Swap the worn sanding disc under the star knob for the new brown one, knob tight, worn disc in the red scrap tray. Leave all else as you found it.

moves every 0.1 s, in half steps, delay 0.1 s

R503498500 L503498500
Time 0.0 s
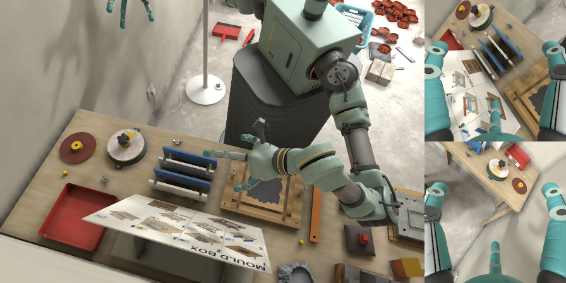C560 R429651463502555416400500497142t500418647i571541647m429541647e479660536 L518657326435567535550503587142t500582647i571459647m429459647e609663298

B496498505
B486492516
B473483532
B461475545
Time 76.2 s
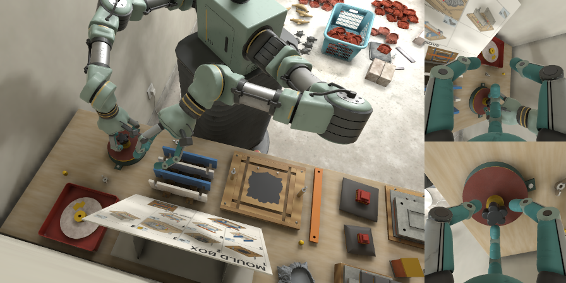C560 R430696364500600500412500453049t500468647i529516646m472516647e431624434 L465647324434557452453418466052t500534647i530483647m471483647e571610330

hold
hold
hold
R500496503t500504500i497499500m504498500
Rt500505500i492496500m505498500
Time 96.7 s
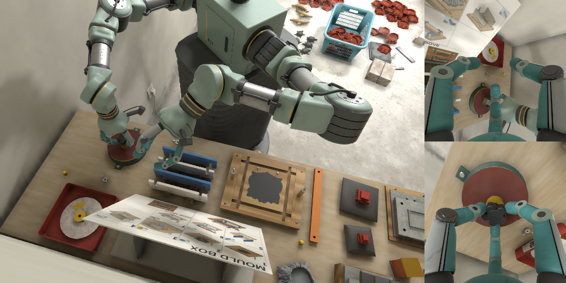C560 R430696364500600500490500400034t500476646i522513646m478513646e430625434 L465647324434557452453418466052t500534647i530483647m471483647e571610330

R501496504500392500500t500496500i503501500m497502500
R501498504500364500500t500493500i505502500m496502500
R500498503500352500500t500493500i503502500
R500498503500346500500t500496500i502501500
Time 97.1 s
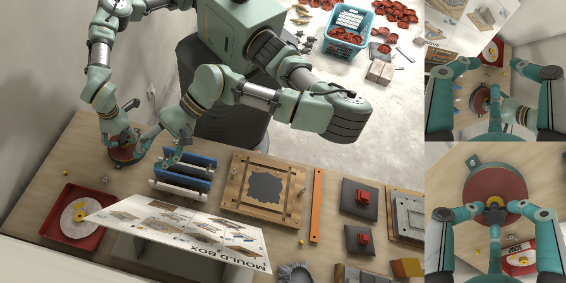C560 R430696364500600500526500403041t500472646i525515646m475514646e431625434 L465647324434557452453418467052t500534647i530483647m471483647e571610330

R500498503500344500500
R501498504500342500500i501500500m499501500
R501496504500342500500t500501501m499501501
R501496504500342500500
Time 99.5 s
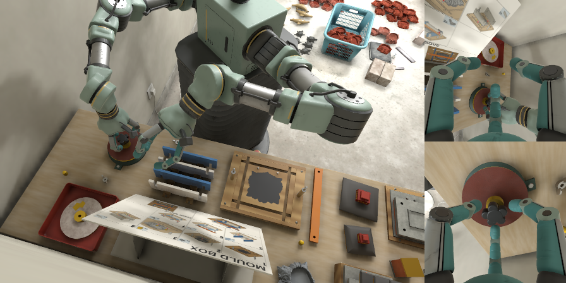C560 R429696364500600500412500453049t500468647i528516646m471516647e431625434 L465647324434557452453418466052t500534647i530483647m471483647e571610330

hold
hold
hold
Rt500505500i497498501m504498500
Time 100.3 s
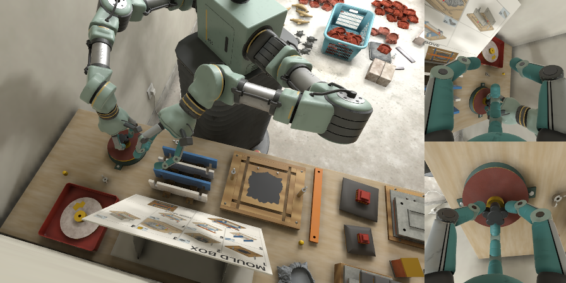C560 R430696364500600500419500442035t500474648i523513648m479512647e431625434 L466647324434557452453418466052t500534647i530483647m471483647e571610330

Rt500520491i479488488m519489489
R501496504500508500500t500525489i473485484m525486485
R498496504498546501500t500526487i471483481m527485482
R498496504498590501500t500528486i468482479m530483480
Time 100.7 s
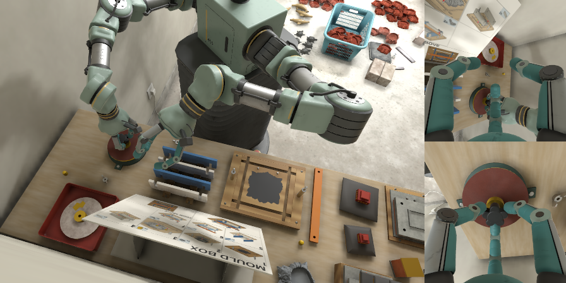C560 R430696364500600500418501443031t500476647i521512647m481511646e431625434 L466647324434557452453418466052t500534647i530483647m471483647e571610330

R498496504498626501500t500529484i466481476m531480477
R498496504500644500500i465482476
R498496504500652500500t500528485
R498496504500656500500i465483477m529479478
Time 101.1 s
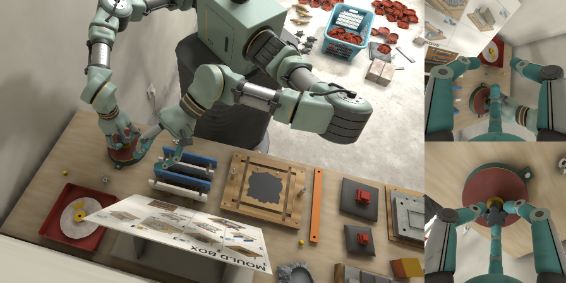C560 R430697364500600500400500500030t500477646i522510646m482512646e431625434 L465647324434557452453418466052t500534647i530483647m471483647e571610330

R500496506500658500500
R501496504500658500500
R501496504500656500500
R501496504500656500500i466484477
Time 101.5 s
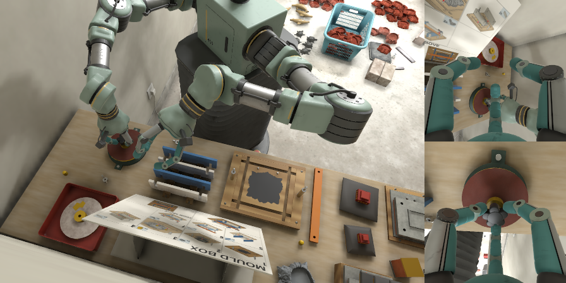C560 R429697364501600500431500573030t500477646i521510646m482512646e430625434 L465647324434557452453418466052t500534647i530483647m471483647e571610330

R501496504500656500500t500525487i468486480m526480481
R502496506500656500500t500520491i474489486m520483487
R504496505500656500500
R504496505500656500500t500522490i473488485m522482485
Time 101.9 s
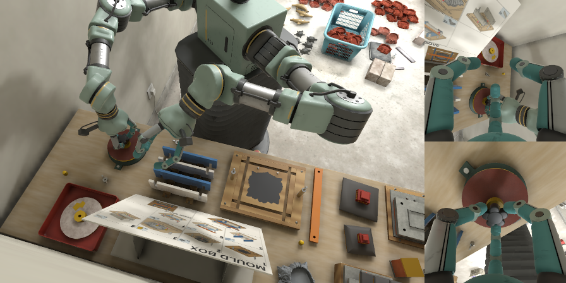C560 R429697364500600500495500600030t500477646i521511646m481512646e430625434 L465647324434557452453418467052t500534647i530483647m471483647e571610330

R503496503500656500500t500524488i470486482m526481482
R504496502500656500500t500527486i467484478m528479479
R504496502500658500500t500528485i466484477m529478478
R504496502500658500500
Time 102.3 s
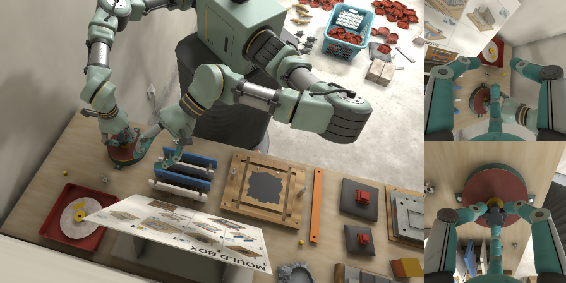C560 R429697364500600500576500565030t500477646i521511646m481512646e430625434 L465647324434557452453418467052t500534647i530483647m471483647e571610330

R503496500500656500500
R503496500500656500500t500527486
R503496500500656500500
R502496499500650500500i465487478m527476479
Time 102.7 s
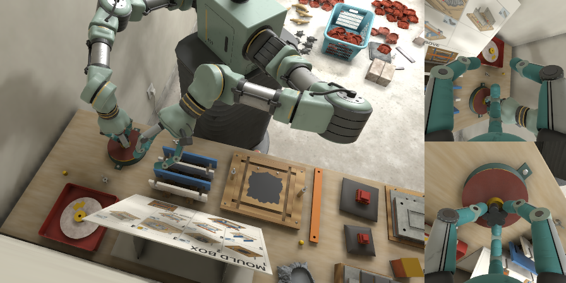C560 R429697365500600500600500490029t500477646i522509646m482513646e430625434 L465647324434557452453418467052t500534647i530483647m471483647e571610330

R500496500500612500500
R499494498498568501500t500525487i465490479m526476480
Rt500523488i465494480m524475481
Rt500522489i465496481m522474482
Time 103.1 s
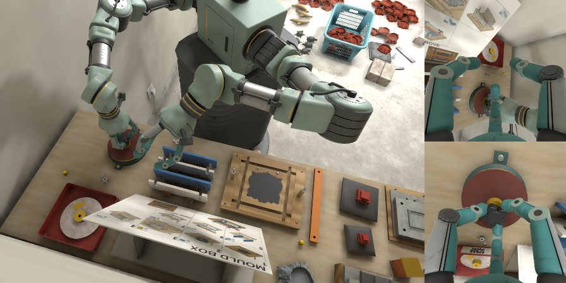C560 R430697365500600500579500439028t500479646i522506646m483514646e430626434 L466647324434557452453418466052t500534647i530483647m471483647e571610330

Rt500521489i465497482m521474482
Ri466498482m520474482
Rm520474483
Rt500516493i473495487m518482488
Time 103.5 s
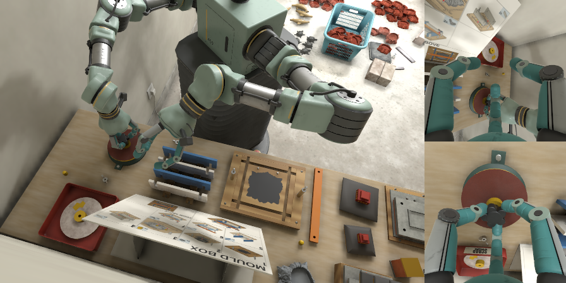C560 R430697365500600500577500436028t500479646i522507646m483514646e430625434 L466647324434557452453418466052t500534647i530483647m471483647e571610330

Rt500506498i491499497m506493497
Rt500499500i501500500m499500500
Rt500498500i501501500m498501500
Rt500497500i501502500m497501500
Rt500497500i502503500m496501500
Rt500488499i508509499m487504500
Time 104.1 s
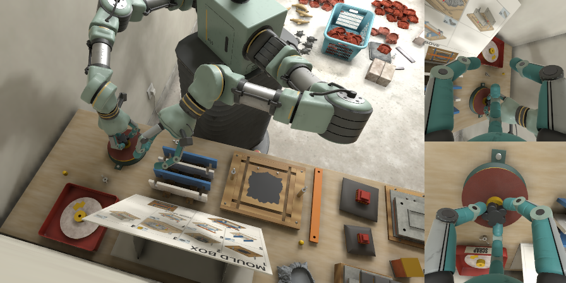C560 R430697364500600500577500436034t500476647i525507647m482516646e430625434 L465647324434557452453418466052t500534647i530483647m471483647e571610330

Rt500479500i516515499m482507501
Rt500478500i518516499m480509500
Rt500486500i511510500m486506500
hold
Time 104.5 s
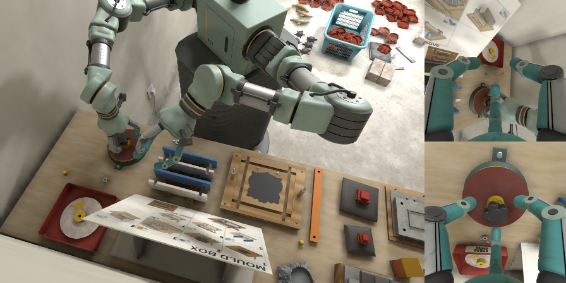C560 R429696364500600500577500436071t500455647i539521646m464522647e430625434 L465647324434557452453418466052t500534647i530483647m471483647e571610330

R501498504
hold
Rm499500500
R501494504
R501474504
R500446500497500500500
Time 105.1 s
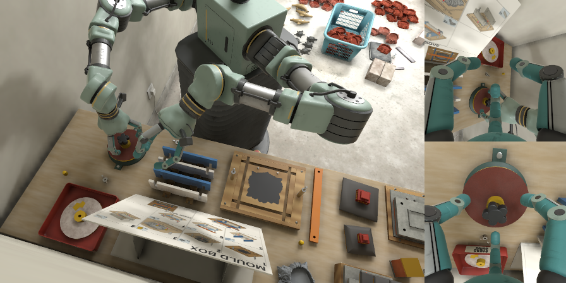C560 R429696364500600500577500436084t500450646i544525646m457525646e430625434 L465647324434557452453418466052t500534647i530483647m471483647e571610330

R497412490484500503500
R494388474468500509500
R488384455446500514500
R485390442430500517500
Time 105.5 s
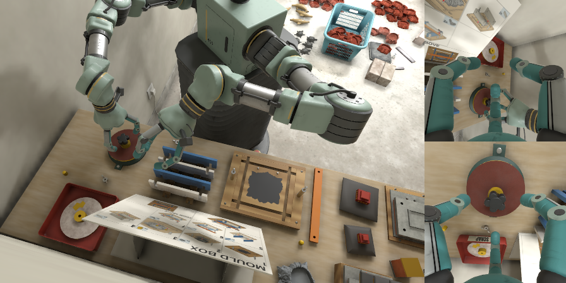C560 R429687362498600494577497436085t500450646i544525646m457525646e430619436 L465647324434557452453418466052t500534647i530483647m471483647e571610330

R482398432419500519500e456468566
R482400426415500520500
R484406425415500520500
R488412429420498517500
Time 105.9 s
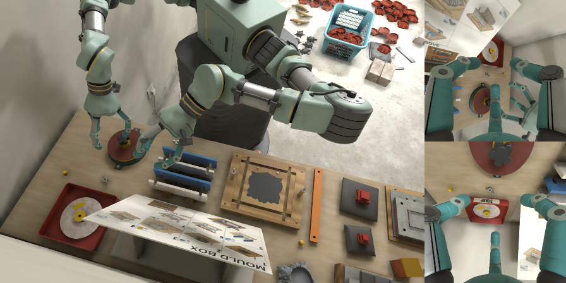C560 R426673353490592463577484439085t500450646i544525646m457525646e424613446 L465647324434557452453418467052t500534647i530483647m471483647e571610330

R491428442434498514500
R495444457449498511500
R498464476467498507500
hold
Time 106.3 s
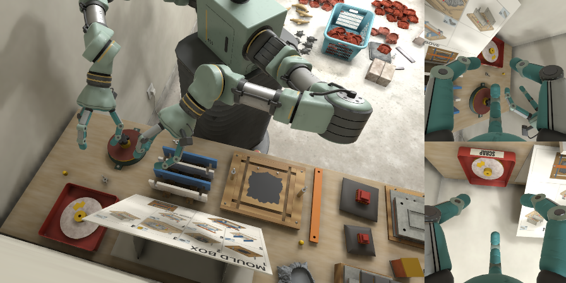C560 R423660341482570431580469448085t500450646i544525646m457525646e420613452 L465647324434557452453418466052t500534647i530483647m471483647e571610330

hold
R501496502497500500500
hold
hold
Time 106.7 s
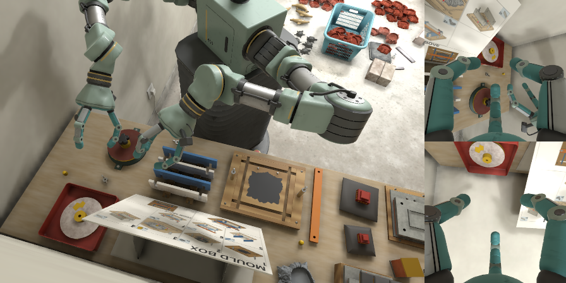C560 R423656338481561424581466452085t500450646i544525646m457525646e419614453 L465647324434557452453418466052t500534647i530483647m471483647e571610330

hold
hold
hold
hold
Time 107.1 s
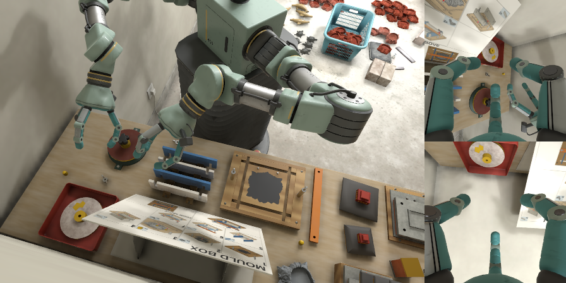C560 R423656338481562424581466452085t500450646i544525646m457525646e419614452 L465647324434557452453418466052t500534647i530483647m471483647e571610330

hold
hold
hold
hold
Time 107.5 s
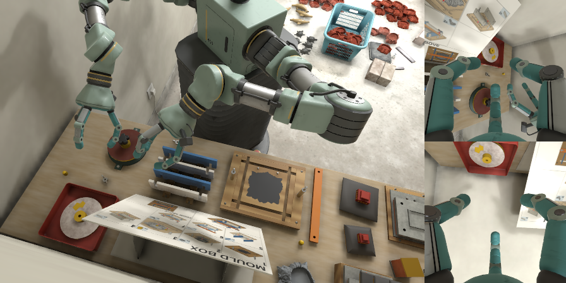C560 R423656338481562424581466452085t500450646i544525646m457525646e419614452 L465647324434557452453418466052t500534647i530483647m471483647e571610330

done
